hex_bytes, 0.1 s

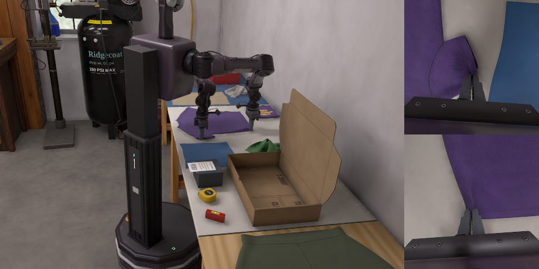R 322 888 1949, 0 100 1, -17 -1 98, 4. L 31 887 1805, 0 100 0, 17 0 -99, 3. Base. Camera 902, 2 43 90, 100 -4 0

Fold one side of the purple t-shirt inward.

800800800800800800FFB800800800800800800F27800800800
